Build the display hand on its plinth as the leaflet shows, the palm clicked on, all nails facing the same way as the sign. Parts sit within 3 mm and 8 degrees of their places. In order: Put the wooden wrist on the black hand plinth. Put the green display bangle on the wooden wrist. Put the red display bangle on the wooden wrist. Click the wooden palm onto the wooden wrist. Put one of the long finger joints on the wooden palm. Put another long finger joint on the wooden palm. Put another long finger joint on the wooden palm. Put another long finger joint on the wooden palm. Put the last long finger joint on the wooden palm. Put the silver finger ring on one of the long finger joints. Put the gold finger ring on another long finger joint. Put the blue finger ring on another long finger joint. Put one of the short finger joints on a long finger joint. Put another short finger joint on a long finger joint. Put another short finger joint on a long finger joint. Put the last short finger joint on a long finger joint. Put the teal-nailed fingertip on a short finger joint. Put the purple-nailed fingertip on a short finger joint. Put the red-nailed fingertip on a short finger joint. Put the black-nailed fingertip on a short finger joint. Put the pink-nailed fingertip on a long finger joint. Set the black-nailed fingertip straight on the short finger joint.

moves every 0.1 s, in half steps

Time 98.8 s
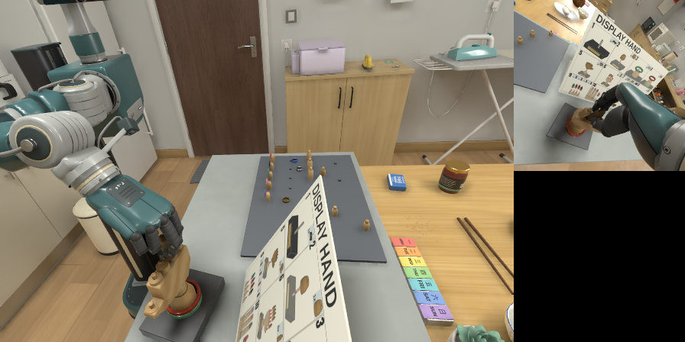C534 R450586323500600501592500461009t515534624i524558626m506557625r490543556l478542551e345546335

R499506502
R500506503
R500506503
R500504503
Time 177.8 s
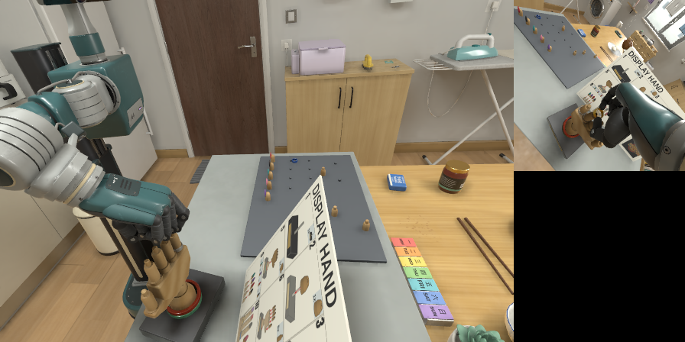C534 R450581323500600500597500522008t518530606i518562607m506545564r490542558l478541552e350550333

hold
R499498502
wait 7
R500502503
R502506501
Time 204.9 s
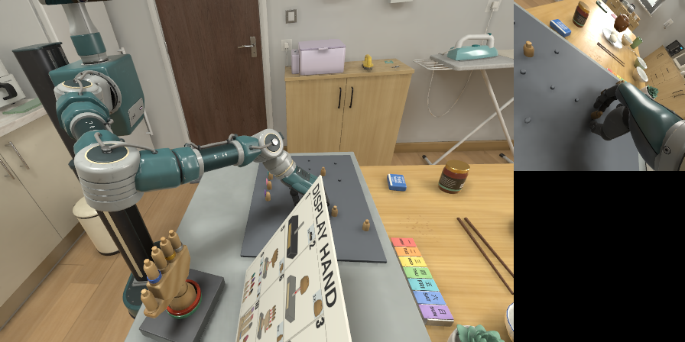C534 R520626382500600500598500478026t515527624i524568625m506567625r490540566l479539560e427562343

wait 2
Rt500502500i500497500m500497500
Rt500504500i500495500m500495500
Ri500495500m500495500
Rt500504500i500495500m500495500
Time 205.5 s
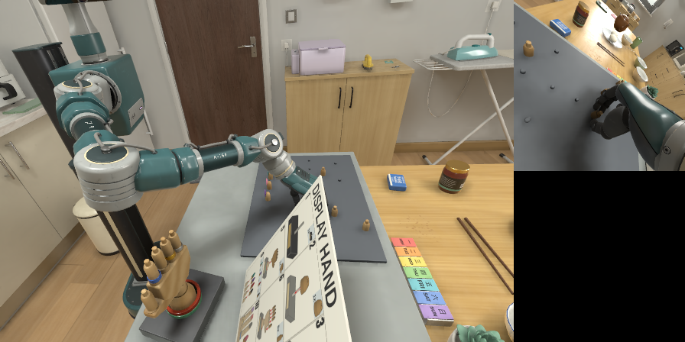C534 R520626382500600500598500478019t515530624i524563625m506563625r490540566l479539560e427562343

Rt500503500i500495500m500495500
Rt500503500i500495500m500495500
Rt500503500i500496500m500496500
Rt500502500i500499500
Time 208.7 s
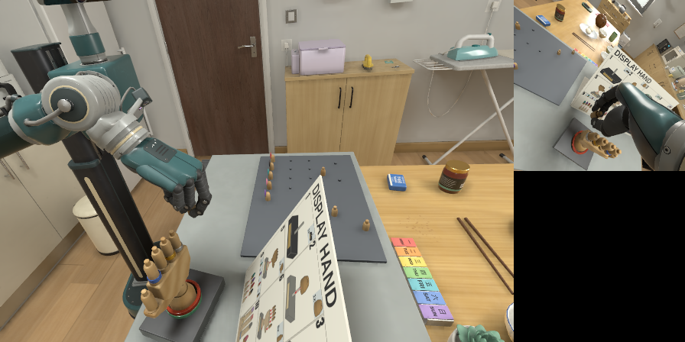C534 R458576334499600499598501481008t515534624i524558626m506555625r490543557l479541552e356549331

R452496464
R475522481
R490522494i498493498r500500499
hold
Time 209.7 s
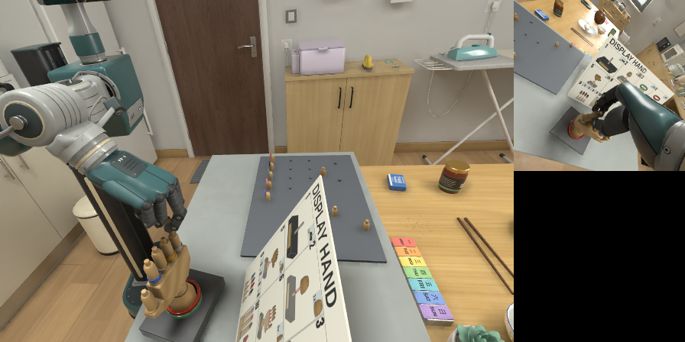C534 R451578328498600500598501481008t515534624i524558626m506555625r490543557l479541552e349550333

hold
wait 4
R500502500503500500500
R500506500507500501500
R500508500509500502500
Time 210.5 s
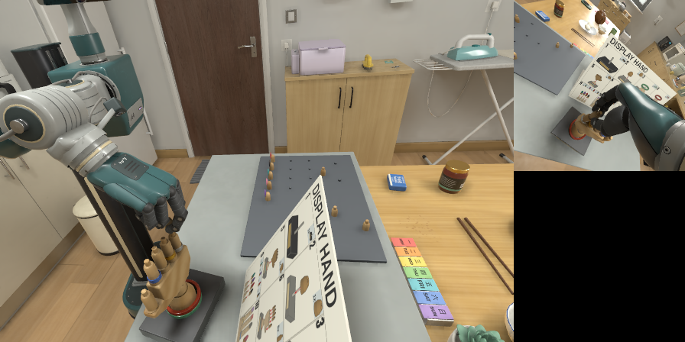C534 R451579328498600502598502481008t515534624i524558626m506555625r490543557l479541552e349550333

R500506500
R502506501
R502506501
R500506500
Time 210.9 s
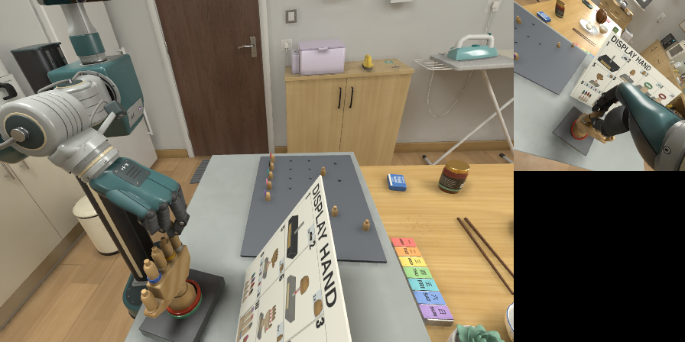C534 R452580328497600504598503481008t515534624i524558626m506555625r490543557l479541552e349550333

R499506502
Re499516502
R499502504
hold
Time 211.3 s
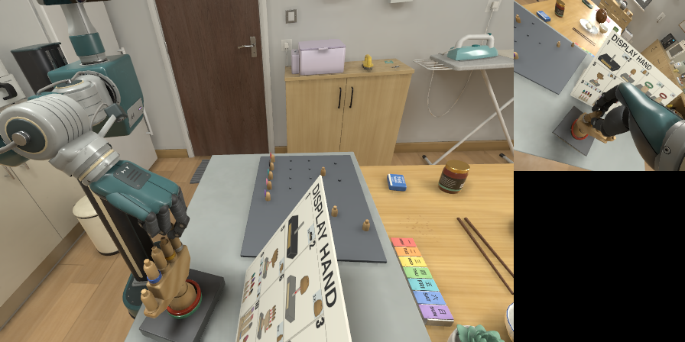C534 R451581328498600504598503481008t515534624i524558626m506555625r490543557l479541552e349551333

R500500503
hold
R500502503
R500506503
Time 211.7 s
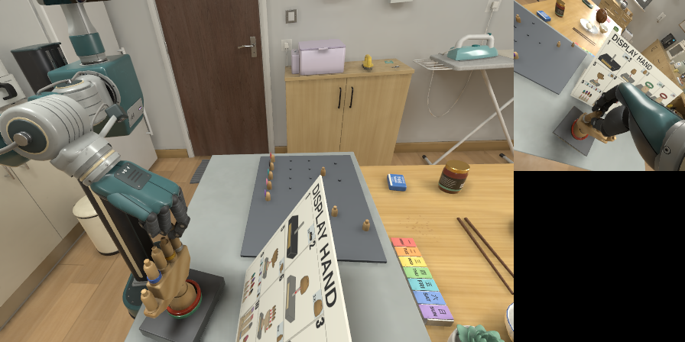C534 R452582328497600504598503481008t515534624i524558626m506555625r490543557l479541552e349551333

R499508502
R499506502
R500500503m499500500
Rt501509497
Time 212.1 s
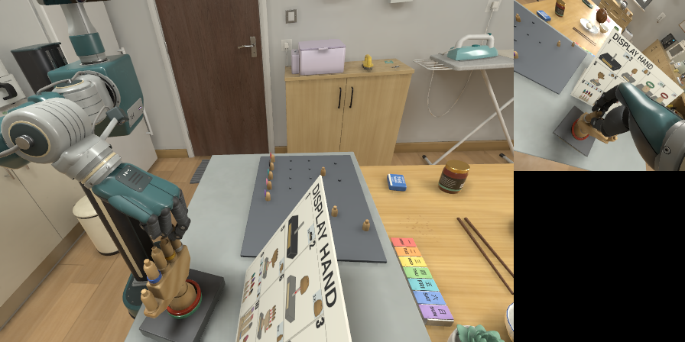C534 R452582328498600504598503481007t515534624i524558626m506555625r490543557l479541552e349551333

Rl500500499
R499500502
Rt502508498i499492497m501500500
hold
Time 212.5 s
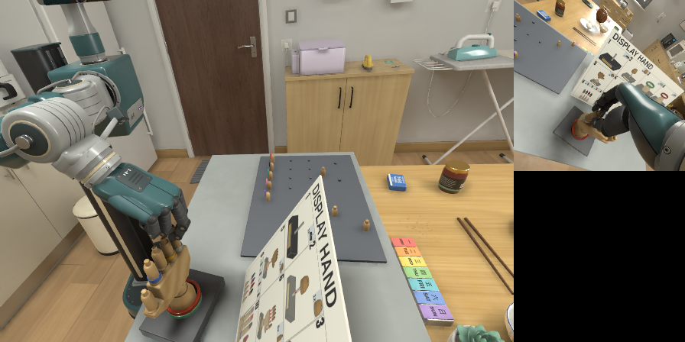C534 R451582328498600504598503481007t515535624i524558626m506555625r490543556l478541551e349551333

hold
Ri498493498m500499500
Rt501504499i499497499
Rt500499500i500501500m499500500
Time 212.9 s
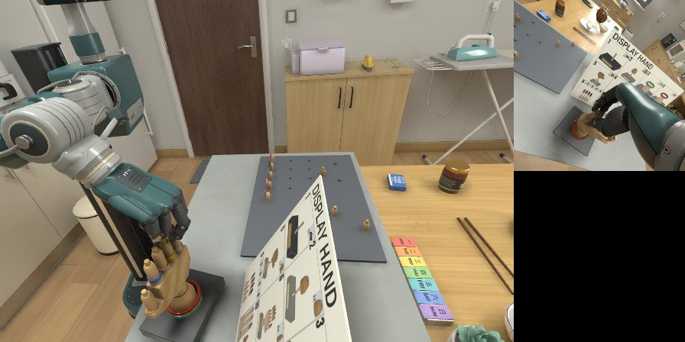C534 R451582328497600504598503481007t515534624i524558626m506555625r490543556l478541551e349550333

Rm500501500
Rt500498500i500501500m500502500
Rt500498500i500502500m500503500
Rt500497500i500503500m500504500
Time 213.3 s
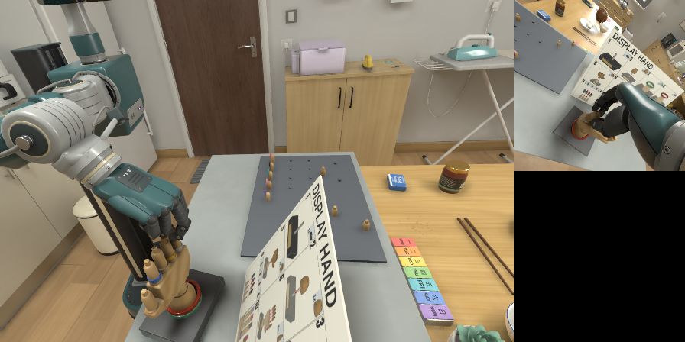C534 R451583328497600504598503481012t514532624i524560626m506557625r490543556l478541551e349551333

Rt500495500i500507500m500508500r500499504l501498502
Rt501497500l500498505
Rm500505500r500497504l500499504
Ri499501499r500499505l500500503
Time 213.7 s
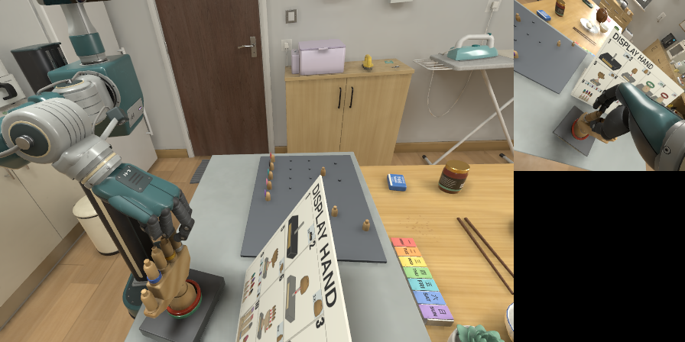C534 R451583328497600504598503481023t515528624i524566626m506565625r490541560l478539555e349550333

Rr500499505
Rl500500502
hold
Rr500500501l500500502
Rt500499500i500501500m500501500
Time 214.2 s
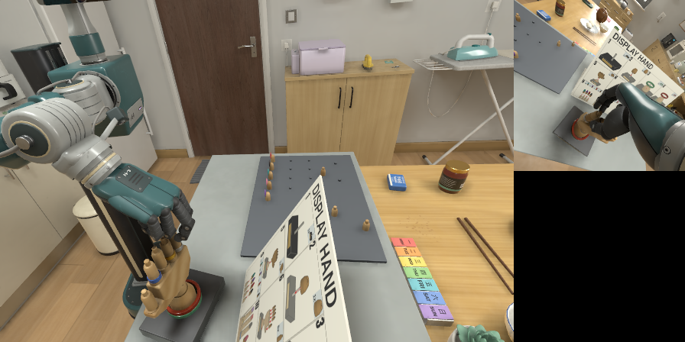C534 R451583328497600504598503481023t515528624i523566625m506566625r490540565l478539557e349550333

R500484503m500502500l501500502
R500462503
R514454517t500499500
R535462539500502500500
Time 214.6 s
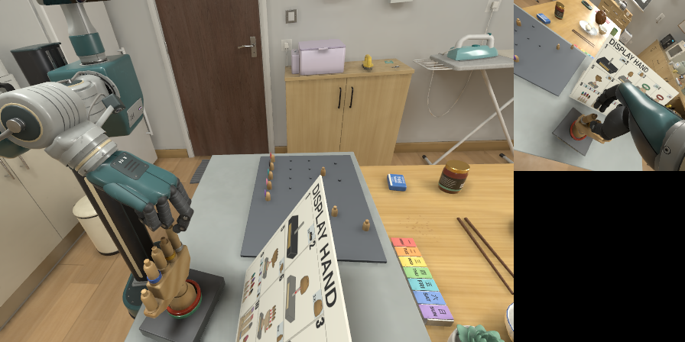C534 R453576329498600504598503481025t515527624i523567625m506567625r490540566l479539559e351550332

R557488560498504499500
R570518572498506499500
R575534575498506499500
R576540577498506499500
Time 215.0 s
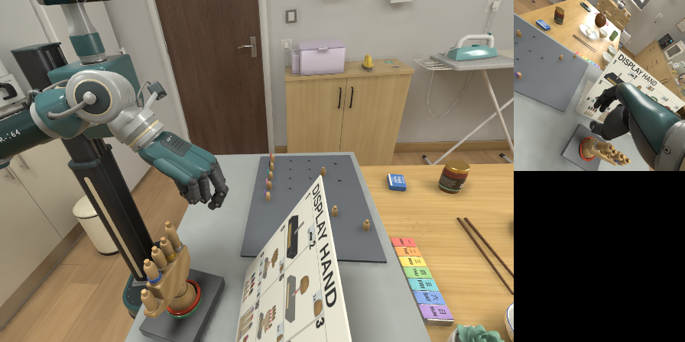C534 R467578343498600503597502477026t515526624i523567625m506568625r490540566l479539559e365548329

R576540574498508499500
R579538571498508499500
R583538566498508499500
R585540563498508499500
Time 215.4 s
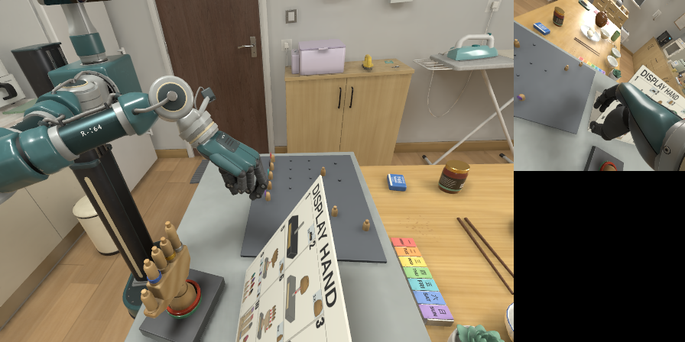C534 R484587357498600503596502472026t515526624i523567625m506568625r490540566l479539559e387549328

R589538556497506497500
R589538550497506497500e602512525
R591538545498508499500e597514531
R593536539498508499500e596514539
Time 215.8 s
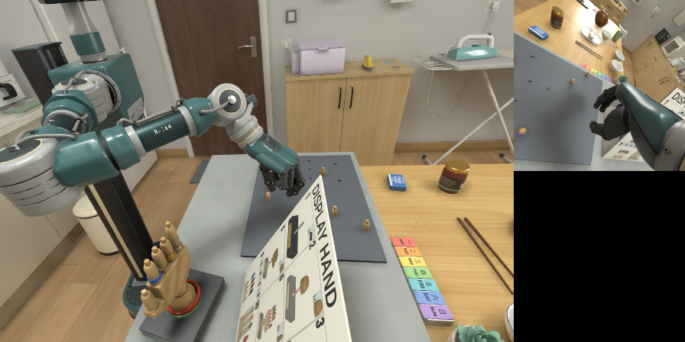C534 R505596368499600502594502467026t515526624i523567625m506568625r490540566l479539559e410553333

R596538536497506497500
R599534533497506497500
R596538530498506499500
R590542528498506499500
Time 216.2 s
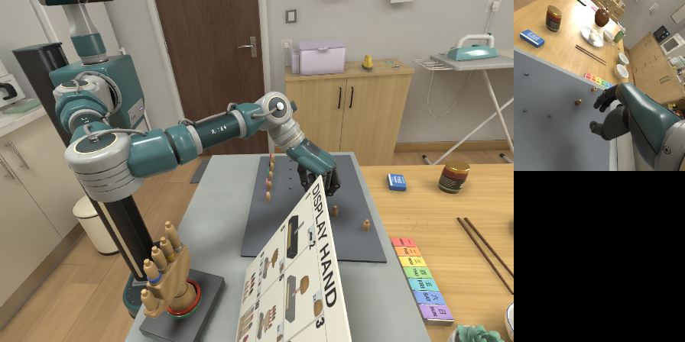C534 R526605375499600501593501462026t515526624i523567625m506568625r490540566l479539559e430557344

R570546521
R539548513
R513536503
Re503502503
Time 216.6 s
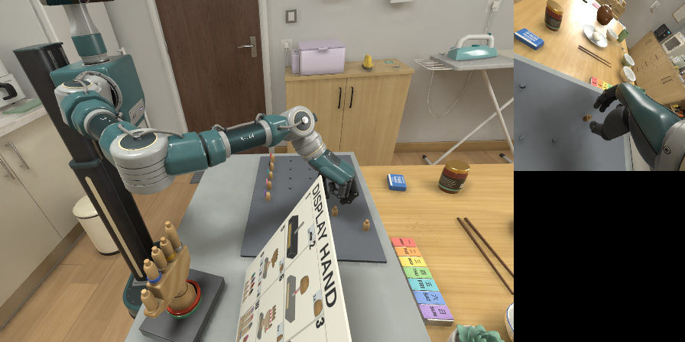C534 R537615378499600500592501461026t515526624i523567625m506568625r490540566l479539559e439561352

R497500500
R499496502498500499500
hold
hold
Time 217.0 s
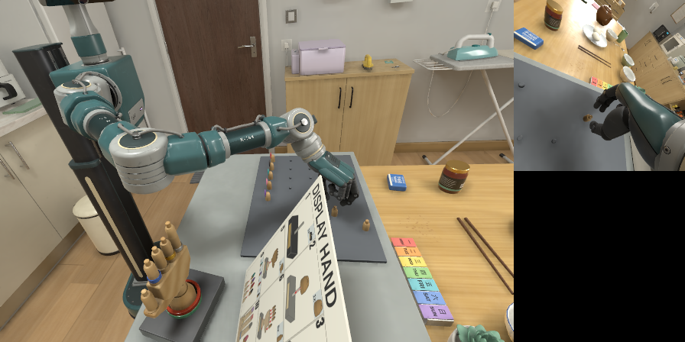C534 R537615378500600500592500461026t515526624i523567625m506568625r490540566l479539559e439561352

hold
hold
hold
hold
hold
hold
R496498502
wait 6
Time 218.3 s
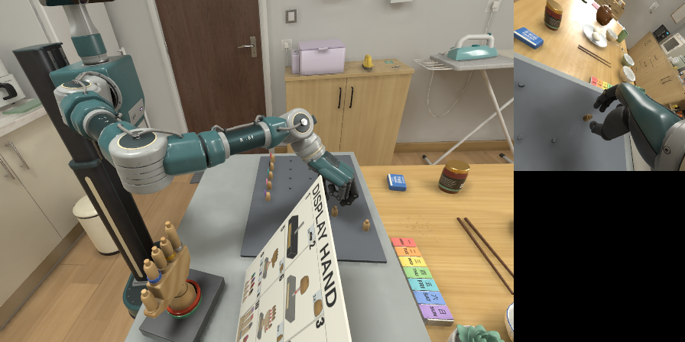C534 R537615378500600500592500461026t515526624i523567625m506568625r490540566l479539559e439561352

R499520502
R500544500
R500552500
R499542502
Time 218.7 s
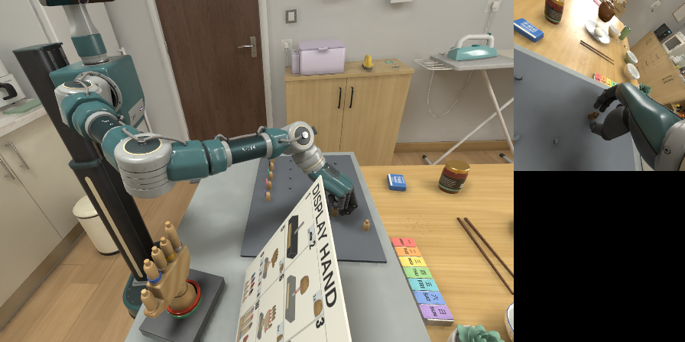C534 R537624378499600500592501461026t515526624i523567625m506568625r490540566l479539559e439564353

R497522503
hold
R497498500
hold
Rt500503500i500499500m500497500
Rt500505500i500496500m500495500
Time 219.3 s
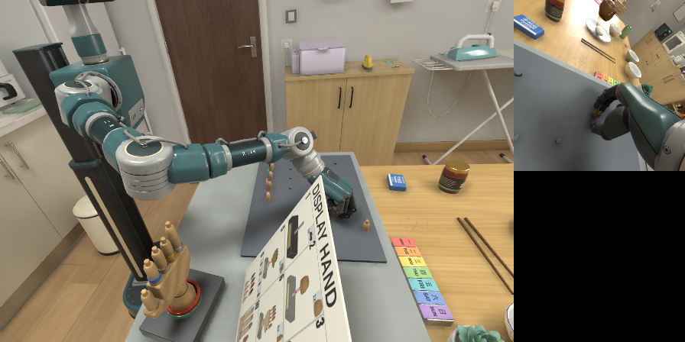C534 R537626378500600500592500461026t515526624i523567625m506567625r490540566l479539559e439565353

hold
Rt500504500i500496500m500495500
Rt500504500i500496500m500495500
Rt500504500i500496500m500495500
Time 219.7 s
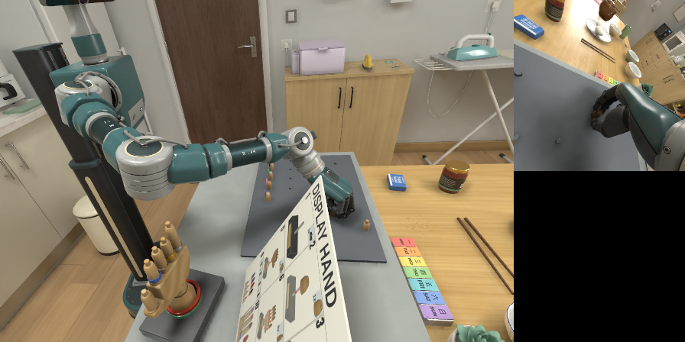C534 R537626378500600500592500461014t515532624i523562625m506561625r490540566l479539559e439565353

Rt500504500i500496500m500496500
Rt500499500i500496500
Rt500503499i500499500m500499499
Rt501508497i499498499m500497498r500500498l500500498
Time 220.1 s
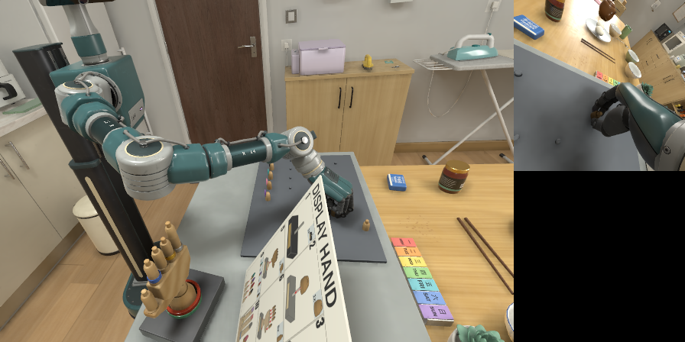C534 R537626378500600500592500461010t515533625i524559626m506557625r490540566l479539559e439565353

Rt501511496r500500497
Rt501509497i499497498l501500497
R497498503t501508498i499494498m500496499r500500497
Rr500500497l501500498
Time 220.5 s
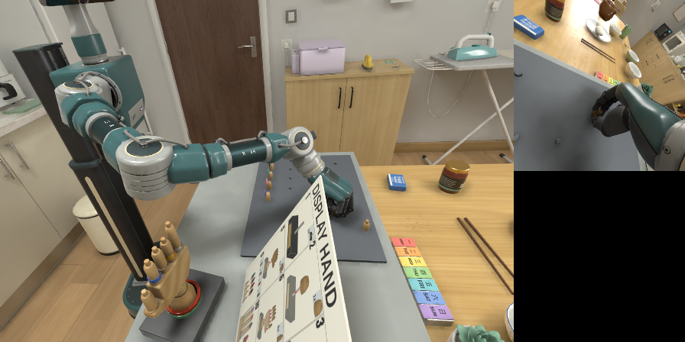C534 R537626378500600500592500461007t515536623i523561625m506557625r490540563l479539556e439565353

Rl500500498
R499496502r500500497l500500498
R499480502
R494460500r500501497l500501498
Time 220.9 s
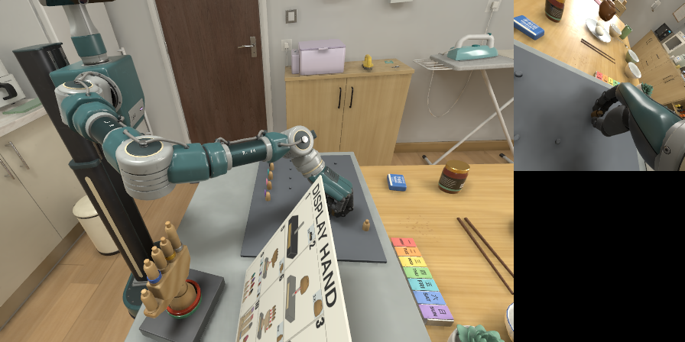C534 R537624378500600500592500461007t515536624i523560625m506556625r491540559l479540554e439565353

R478440489
R460428479501500498500e466468463
R441428465501498498500r499501499l500501499e445466450
R425438456501498498500e429472444
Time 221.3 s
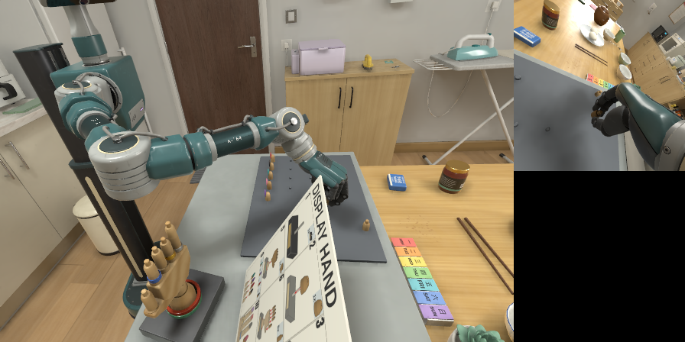C534 R531612374501600500592499461007t515536624i523560625m506556625r491541557l479541552e431559345

R419446450501498498500
R415450448501498498500r500501499l500501499
R414452449503498500500
R414454449503498500500
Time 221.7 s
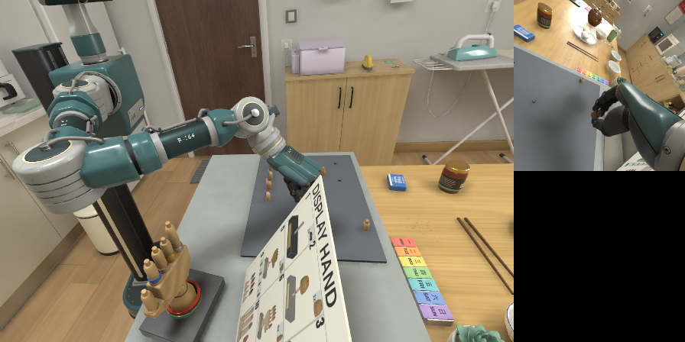C534 R511600362503600501593498462007t515536624i523560625m506556625r490542556l478542551e412554334

R414454449503498500500
R414454449501498498500
R415452448501496498500
R414452447
